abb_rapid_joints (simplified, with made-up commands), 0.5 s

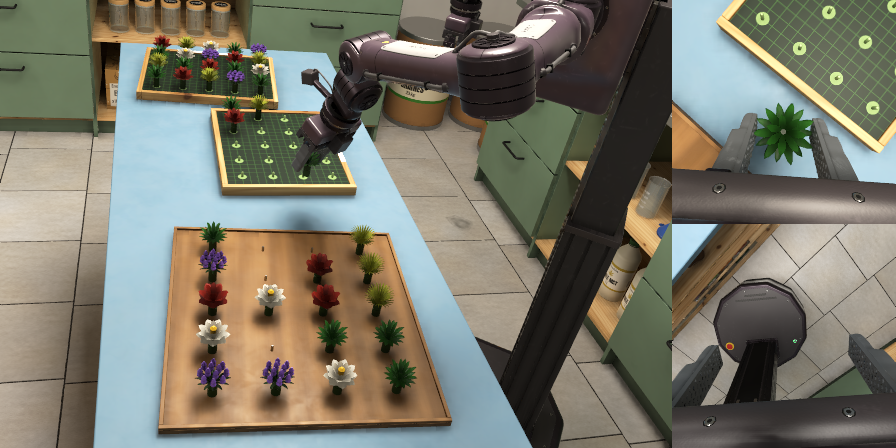R joints 148 26 -146 143 -39 16 -172, 308 -155 205, 0 0 -100, 0 -100 0, 110. L joints 91 87 -111 124 -48 -17 100, 433 317 120, 40 -13 -91, -32 -95 -1, 45. Torso joints 849. Base. Camera -7 1368 780, 27 -77 -57, -90 -42 14
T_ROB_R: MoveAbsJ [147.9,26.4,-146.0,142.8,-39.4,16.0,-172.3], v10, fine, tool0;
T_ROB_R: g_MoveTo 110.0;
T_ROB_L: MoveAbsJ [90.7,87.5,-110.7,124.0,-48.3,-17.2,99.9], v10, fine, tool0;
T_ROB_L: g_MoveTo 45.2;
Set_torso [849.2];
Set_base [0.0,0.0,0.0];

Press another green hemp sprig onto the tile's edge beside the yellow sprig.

T_ROB_R: MoveAbsJ [148.2,26.5,-145.9,143.0,-39.5,16.2,-172.1], v10, fine, tool0;
T_ROB_L: MoveAbsJ [92.0,60.0,-110.4,114.5,-51.1,-20.7,120.9], v300, fine, tool0;
T_ROB_L: g_MoveTo 32.2;
Set_torso [848.3];
Set_base [-0.1,0.0,0.0];
